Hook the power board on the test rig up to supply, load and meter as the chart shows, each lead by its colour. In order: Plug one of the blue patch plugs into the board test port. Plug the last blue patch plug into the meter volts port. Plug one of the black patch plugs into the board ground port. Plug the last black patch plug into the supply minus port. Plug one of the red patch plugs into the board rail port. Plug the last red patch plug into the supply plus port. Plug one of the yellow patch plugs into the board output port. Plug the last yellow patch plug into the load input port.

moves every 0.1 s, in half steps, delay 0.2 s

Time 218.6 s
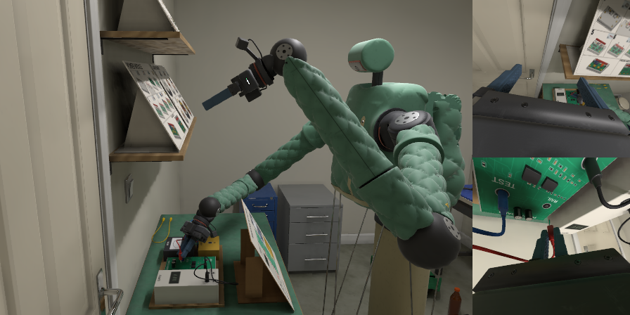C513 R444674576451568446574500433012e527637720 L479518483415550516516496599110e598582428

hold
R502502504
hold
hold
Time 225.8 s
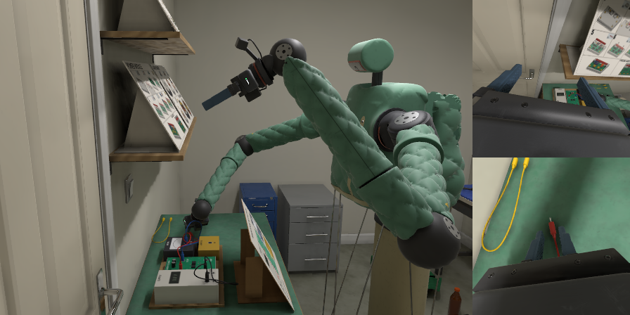C513 R443690680471571564591500542030e513595745 L479519483415550516516496599110e598583428

R498518510
R500516504
R498510504
R500504502
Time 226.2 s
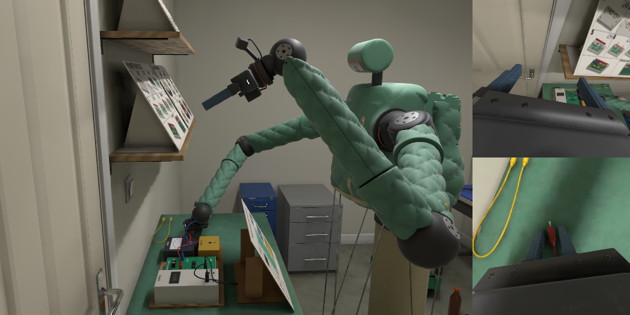C513 R442695683469570564590500544030e514596745 L479518483415550516516496599110e598582428

hold
R502498500500500500470
hold
hold
hold
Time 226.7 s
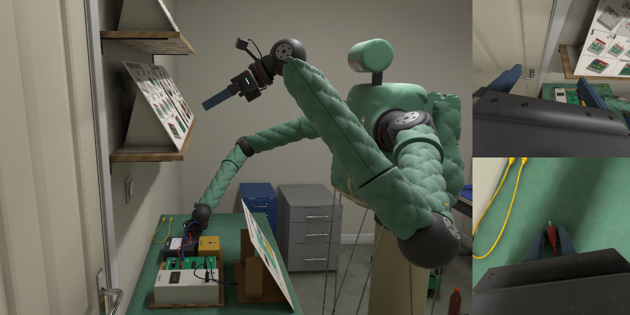C513 R441696683469570564590500544027e514596745 L479518483415550516516496599110e598582428

hold
hold
R504490502
R504478500498500500500
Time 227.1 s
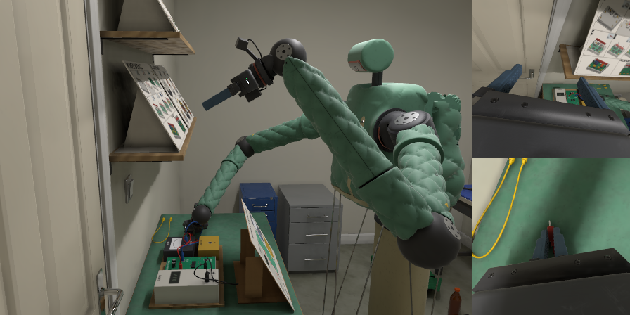C513 R441696683469570564590500544011e514596745 L479518483415550516516496599110e598583428

R508458492494502498500
R515440483492502496500
R527426469486504492500
R539416457478506489500
